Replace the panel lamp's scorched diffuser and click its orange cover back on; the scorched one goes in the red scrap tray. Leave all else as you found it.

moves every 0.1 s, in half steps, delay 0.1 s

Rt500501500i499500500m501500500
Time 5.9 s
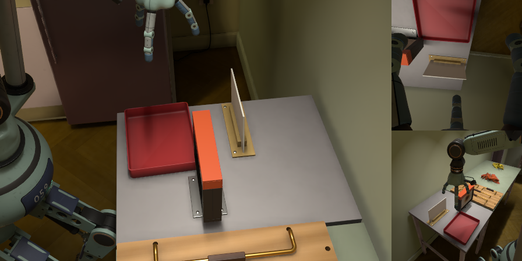C546 R477664485500600499530500596142t500418647i571541647m429541647e401584446

R502502497500502500500t500512500i490494500m510494500
R506504489500508500500
R513508477500516500500t500510499i491495499m509495499
R519512464500524500500t500507499i491495499m509495499
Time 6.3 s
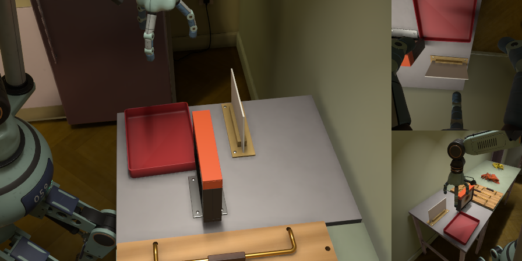C546 R478664483500600499533500594125t500429647i561535647m439535647e401584446

R525514454500532500500t500506500i490495500m510494500
R529516449500536500500t500505500i490494500m510494500
R529518445500538500500t500506500i495497500m505497500
R529518445500538500500t500507500i497498500m503498500
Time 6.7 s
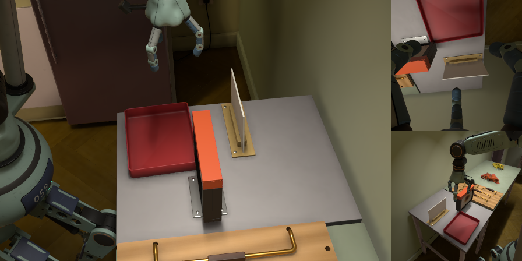C546 R483668473500600500555500584103t500437647i550529647m450529647e403585446

R529518445498538499500t500499500i498499500m502499500
R530518447498538499500t500506501i486492499m514492499
R529518449500536500500t500504500i499499500m501500500
R530518447500536500500t500509500i494496500m506496500
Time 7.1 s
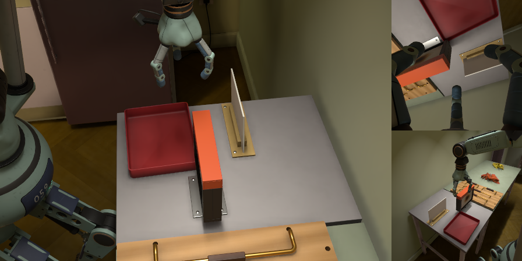C546 R489671461500600500576500565087t500443647i542524646m458524646e406586446

R529518445498538499500t500501499i506503500m494503500
R528518446498538499500t500499500
R528518446500538500500i505503500m495503500
R530518447500536500500
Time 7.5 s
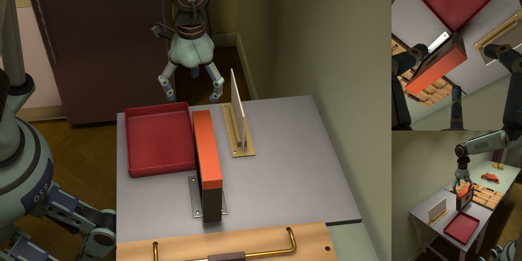C546 R495675449500600500591500541091t500446647i546526646m454526646e412588445

R529518449500536500500
R526516452498534499500
R519512462498526499500
R514508475500516500500
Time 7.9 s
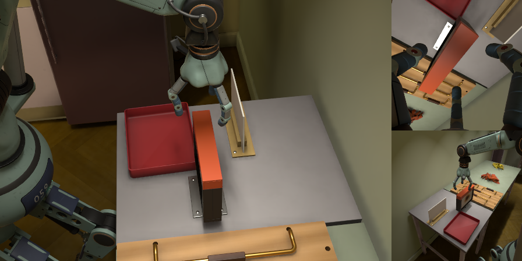C546 R501679438500600500599500515093t500445647i547527647m453527647e418591442

R507504488500508500500
hold
hold
hold
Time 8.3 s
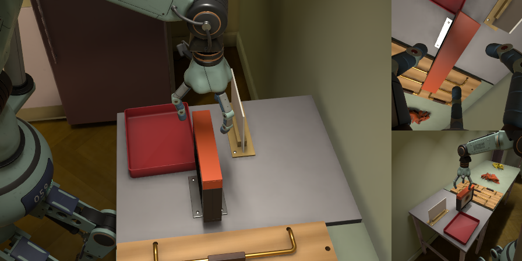C546 R503680436500600500600500510093t500445647i547527647m453527647e420592442

R500502500t500501500i499499500m501500500
R502508497t500505500i496498500m504498500
R502518494
R504534488t500504500i496498500m504498500
R504546485t500503500i495497500m505497500
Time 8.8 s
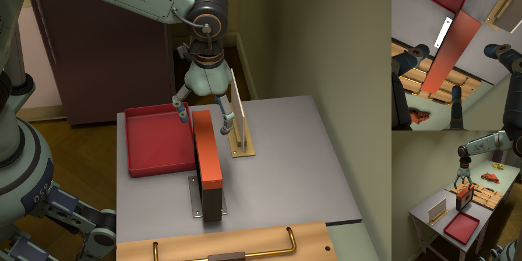C546 R503682435500600500599500510087t500449647i545526647m455526647e420593441

R501550488t500511499i485491498m515491498
R502546494t500505500i494497500m506497500
R498536499t500498500i504502500m496502500
R496522499
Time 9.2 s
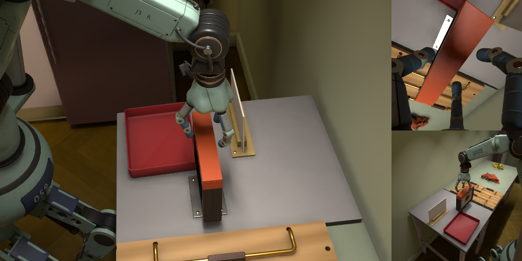C546 R504692433500600500599500510065t500457646i534520646m466520646e424595440

R496510499
hold
R500500500
hold
Rt500506500i495497500m505497500
R498500499t500512500i489494500m511494500
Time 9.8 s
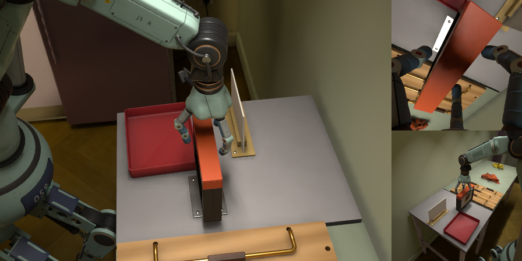C546 R503695433500600500599500510081t500452647i542524646m458524646e425595440

R497500500t500512500
R497500500t500512500i490494500m510494500
Rt500501500i496498500m504498500
Rt500504498i493496498m507496498
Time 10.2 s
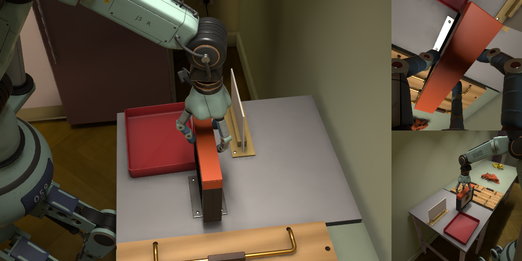C546 R503695433500600500599500510058t500465647i533519647m467519647e424595440

Rt500512495i484490494m516490494
Rt500519493i477485490m524485490
Rm520486491
Rt500521493i481485492m518484492
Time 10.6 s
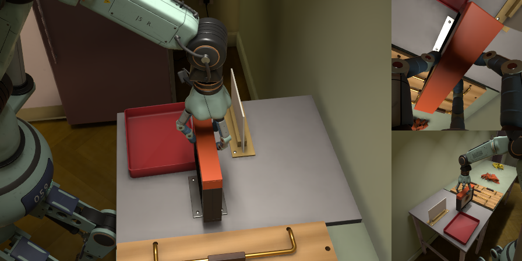C546 R503695433500600500599500510048t500466646i526518645m475518645e425595440

Ri482484492m516484492
Ri483484492
R498492499m515483492
R498484499
R500478500i484482491
R500478500
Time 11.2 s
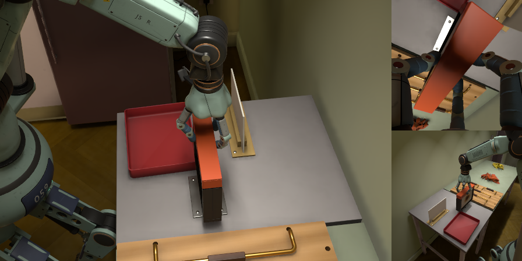C546 R503693433500600500599500510047t500466646i525517645m475517645e424595440

R500478500
R503472500i485483492m514483492
R512462501i481487491m519487491
R530460503
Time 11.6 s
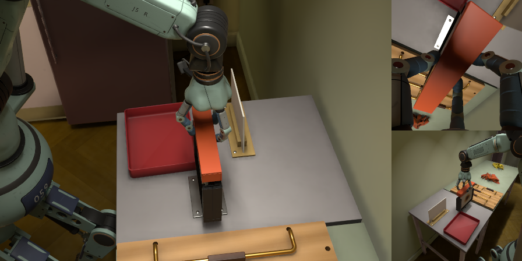C546 R503688433500600500599500510047t500465646i525517645m475516645e422594440

R559478505
R584500506i483484491m515487492
R598516506i486485492
R595530507
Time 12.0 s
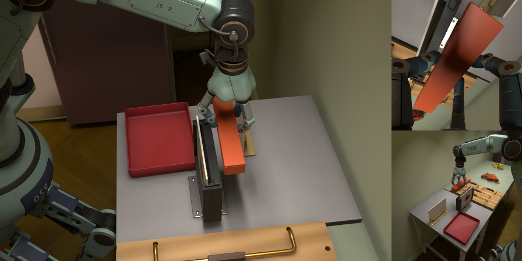C546 R517684434500600500599500510043t500466646i522517644m479517644e431599440

R571556506m513485493
R543582503
R517598500i487484492
R504606501
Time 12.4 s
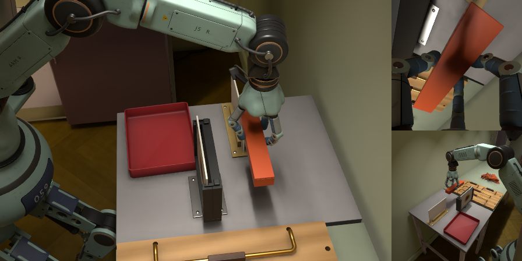C546 R530698434499600500599500510043t500466646i522517644m479517644e446613440

R500608500
R498606499
R498602499i487483492m512484492
R500588500
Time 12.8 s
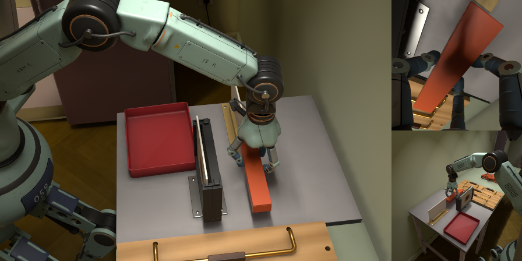C546 R531721434500600500599500510043t500465646i522517644m479516644e452620440

R500566500
R500542500
R497528500
R497520500i488483492m511484493
